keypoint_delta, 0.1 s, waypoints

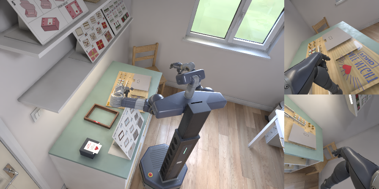R 435 1126 1487, 6 92 39, -72 -23 65, 96, tips 15 -12 123, 21 106 124, 4 106 125, -13 107 122, -28 104 102. L -15 1355 1331, 21 98 -3, -15 1 -99, 72, tips 15 12 123, 15 -106 124, 6 -43 74, -10 -40 66, -22 -39 60. Base. Camera 1422, 7 70 71, 100 -9 0

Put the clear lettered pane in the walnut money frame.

R513519504497503477502513486t500500500 L500501500499500503498501493t500500500i500500500m500500501r500500500l500500500 B500500500
